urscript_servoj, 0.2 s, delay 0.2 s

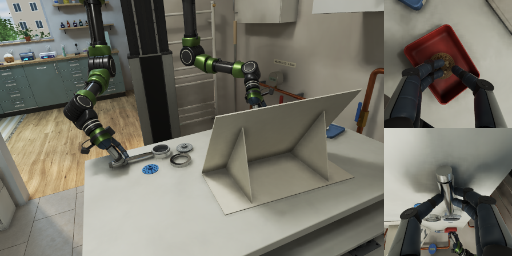R joints 11 6 78 42 -56 155, 541 -186 23, -6 47 -88, -99 -14 0, 16, tips 0 -17 145, 12 17 146, -12 14 145. L joints 37 -9 95 50 -62 74, 475 413 37, 40 23 -89, 69 -72 12, 14, tips 0 15 146, 12 -15 147, -12 -15 146. Torso joints 781. Base. Camera 1327 -82 480, -89 18 -43, 23 97 -8
servoj([0.1943, 0.1004, 1.3639, 0.7334, -0.9772, 2.7135]) # right
rq_move(223) # right
set_thumb([0.000, -0.017, 0.145]) # right
set_index([0.012, 0.017, 0.146]) # right
set_middle([-0.012, 0.014, 0.145]) # right
servoj([0.6428, -0.1519, 1.6568, 0.8687, -1.0851, 1.2899]) # left
rq_move(227) # left
set_thumb([0.000, 0.015, 0.146]) # left
set_index([0.012, -0.015, 0.147]) # left
set_middle([-0.012, -0.015, 0.146]) # left
set_torso([0.781])
set_base([0.000, 0.000, 0.0000])

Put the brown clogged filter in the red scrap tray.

servoj([0.1935, 0.1004, 1.3635, 0.7320, -0.9765, 2.7139]) # right
rq_move(254) # right
set_thumb([0.000, -0.004, 0.140]) # right
set_index([0.012, 0.003, 0.141]) # right
set_middle([-0.012, 0.006, 0.142]) # right
servoj([0.6515, -0.1437, 1.7315, 0.8337, -1.1385, 1.3721]) # left
rq_move(229) # left
